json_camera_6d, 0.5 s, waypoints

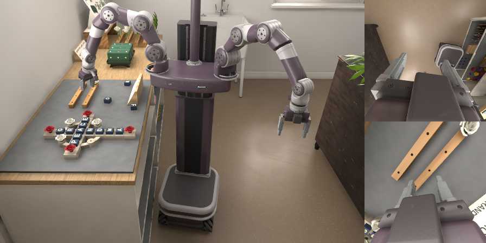R -563 -207 1801, -25 67 70, 63 -44 65, 56. L 481 50 1333, 0 83 55, -98 -10 15, 94. Base. Camera 932, 0 -84 -55
{"right": {"position": [-0.563, -0.207, 1.801], "rotation": [-0.739, -0.597, 0.312, 0.626, -0.437, 0.646], "gripper": 0.056}, "left": {"position": [0.481, 0.050, 1.333], "rotation": [-0.179, 0.541, -0.822, -0.984, -0.102, 0.147], "gripper": 0.094}, "base": [0.000, 0.000, 0.000]}

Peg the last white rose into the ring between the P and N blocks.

{"right": {"position": [-0.576, -0.301, 1.968], "rotation": [-0.869, -0.480, 0.123, 0.388, -0.505, 0.771], "gripper": 0.056}, "left": {"position": [0.480, 0.050, 1.333], "rotation": [-0.179, 0.540, -0.822, -0.984, -0.100, 0.148], "gripper": 0.094}, "base": [0.000, 0.000, 0.000]}
